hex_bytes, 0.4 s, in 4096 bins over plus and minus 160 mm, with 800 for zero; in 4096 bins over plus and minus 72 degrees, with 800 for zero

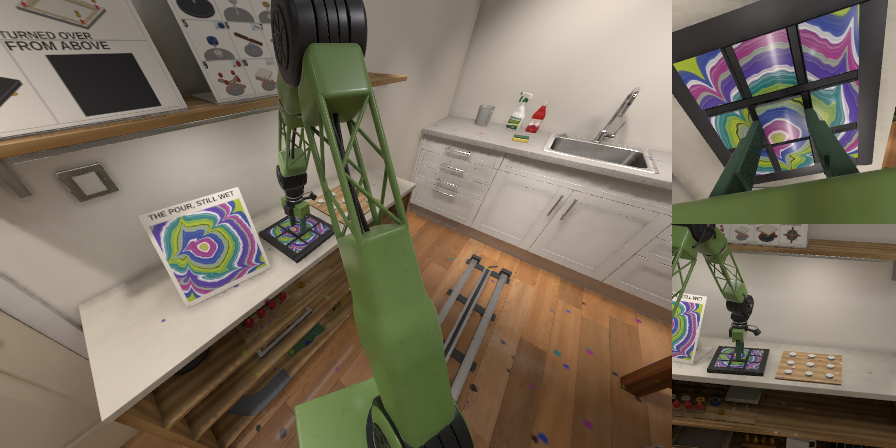R -156 602 713, 0 100 0, 76 0 -64, 53. Base. Camera 1482, 0 63 78, 100 0 0

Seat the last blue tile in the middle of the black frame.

7FE8008627F38088019E1800800800
